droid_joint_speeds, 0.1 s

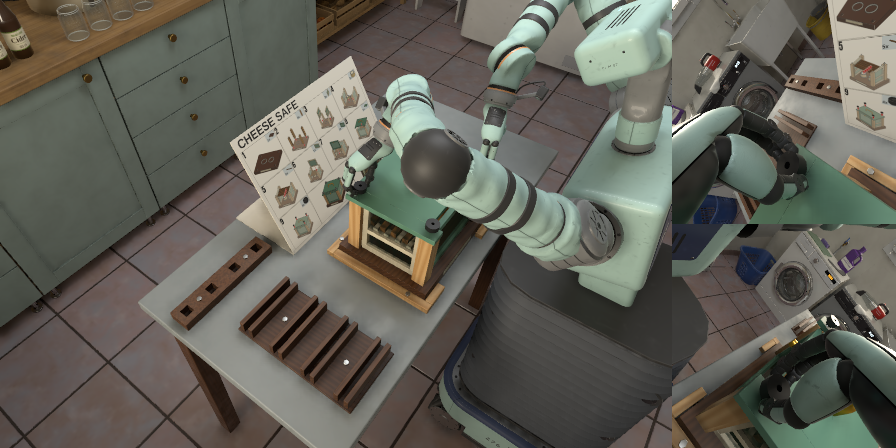R joints 136 55 -95 127 -58 40 151, 313 36 211, -1 0 -100, -21 98 0, 20, tips 13 23 104, 20 56 105, 5 55 105. L joints 144 69 -120 117 -124 115 -84, 484 265 212, 0 0 -100, -32 -95 0, 19, tips 12 -23 104, 20 -55 105, 5 -56 105. Torso joints 165. Base. Camera 92 860 917, 40 -52 -76, -80 -60 0

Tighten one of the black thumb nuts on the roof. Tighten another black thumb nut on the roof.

[0.01, -0.01, 0.00, 0.01, 0.00, -0.02, 0.03, 0.94, 0.000, 0.000, 0.000, 0.000, 0.000, 0.000, 0.000, 0.000, 0.000, 0.02, 0.03, -0.01, 0.04, -0.01, 0.01, 0.00, 0.94, 0.000, 0.000, 0.000, 0.000, 0.000, 0.000, 0.000, 0.000, 0.000, 0.000, 0.000, 0.000, 0.00]
